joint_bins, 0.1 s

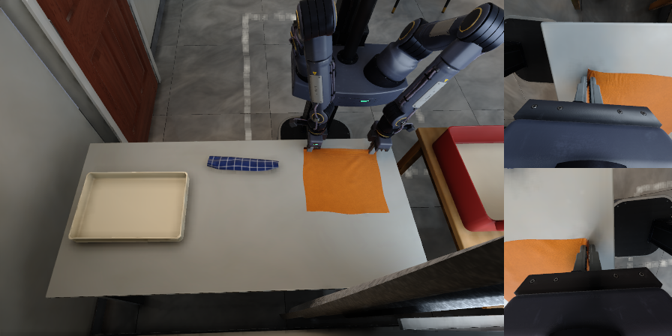R joints -10 48 -8 124 -61 16 -25, 357 -158 13, 2 0 -100, -100 1 -2, 4. L joints -19 53 -4 122 -58 19 -17, 355 93 13, 2 0 -100, 100 -1 2, 5. Torso joints 517. Base. Camera 1001 -374 986, -48 -1 -88, -5 100 1

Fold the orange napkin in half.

129 128 129 127 128 129 127 14 129 128 129 127 128 129 127 14 128 128 128 128
